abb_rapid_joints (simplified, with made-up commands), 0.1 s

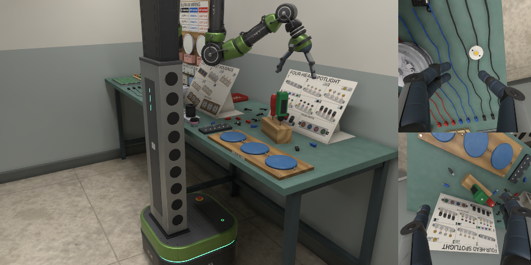R joints 55 -10 135 0 -90 -170, 279 -477 1129, 4 13 -99, -46 88 10, 126, tips 0 -75 146, 12 74 147, -12 74 147. L joints 77 12 73 -39 -79 -94, 118 686 911, 2 -1 -100, -92 38 -2, 50, tips 0 34 146, 12 -33 147, -12 -33 146. Torso joints 826. Base. Camera -744 -1515 1380, 45 83 -34, 87 -48 -2
T_ROB_R: MoveAbsJ [55.2,-10.0,135.0,0.1,-90.4,-170.1], v10, fine, tool0;
T_ROB_R: g_MoveTo 126.1;
T_ROB_R: Set_thumb [0.0,-74.9,145.6];
T_ROB_R: Set_index [11.5,73.7,146.7];
T_ROB_R: Set_middle [-11.5,73.7,146.7];
T_ROB_L: MoveAbsJ [77.5,11.5,72.9,-38.7,-79.2,-94.1], v10, fine, tool0;
T_ROB_L: g_MoveTo 50.0;
T_ROB_L: Set_thumb [0.0,34.2,145.5];
T_ROB_L: Set_index [11.5,-32.9,146.5];
T_ROB_L: Set_middle [-11.5,-32.9,146.5];
Set_torso [825.5];
Set_base [0.0,0.0,0.0];

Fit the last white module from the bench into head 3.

T_ROB_R: Set_thumb [0.0,-74.8,145.6];
T_ROB_R: Set_index [11.5,73.6,146.8];
T_ROB_R: Set_middle [-11.5,73.6,146.8];
T_ROB_L: MoveAbsJ [79.4,14.3,65.4,-39.8,-82.1,-83.3], v300, fine, tool0;
T_ROB_L: g_MoveTo 49.9;
T_ROB_L: Set_thumb [0.0,34.6,146.1];
T_ROB_L: Set_index [11.5,-33.1,147.1];
T_ROB_L: Set_middle [-11.5,-33.0,147.0];
Set_base [-0.2,0.0,0.0];
